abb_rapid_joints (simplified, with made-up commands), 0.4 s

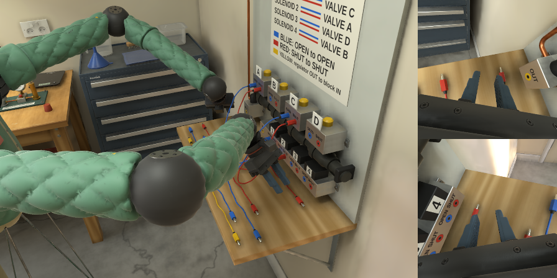R joints 97 34 -114 95 -123 87 -53, 902 -235 83, 40 -50 -77, -84 -53 -9, 31. L joints 102 35 -120 94 62 -86 129, 898 287 81, 32 55 -77, 89 -44 5, 28. Torso joints 646. Base. Camera 519 -927 757, 20 82 -54, 96 -29 -7
T_ROB_R: MoveAbsJ [97.3,34.0,-113.7,95.5,-122.9,87.4,-53.0], v10, fine, tool0;
T_ROB_R: g_MoveTo 31.4;
T_ROB_L: MoveAbsJ [101.6,34.9,-120.4,94.4,62.4,-86.1,129.2], v10, fine, tool0;
T_ROB_L: g_MoveTo 28.4;
Set_torso [645.5];
Set_base [0.0,0.0,0.0];

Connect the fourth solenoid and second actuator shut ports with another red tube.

T_ROB_R: MoveAbsJ [93.7,29.3,-113.4,84.9,-122.6,86.3,-51.3], v200, fine, tool0;
T_ROB_L: MoveAbsJ [97.2,30.0,-119.7,83.4,64.0,-85.6,130.9], v200, fine, tool0;
